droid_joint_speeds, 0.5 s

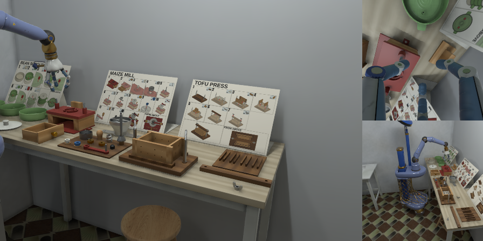R joints -34 27 -33 87 17 60 -10, 583 91 1038, 19 3 -98, 97 14 19, 60, tips 0 -38 146, 33 19 146, -33 19 146. Torso joints 511. Base. Camera -409 -1306 1363, 81 51 -29, 54 -84 4

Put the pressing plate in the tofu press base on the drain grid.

[0.28, 0.65, 0.15, -0.84, 0.18, 0.19, 0.05, 0.57, 0.000, 0.000, 0.000, 0.000, 0.000, 0.000, 0.000, 0.000, 0.000, 0.000, 0.000, 0.000, 0.000]
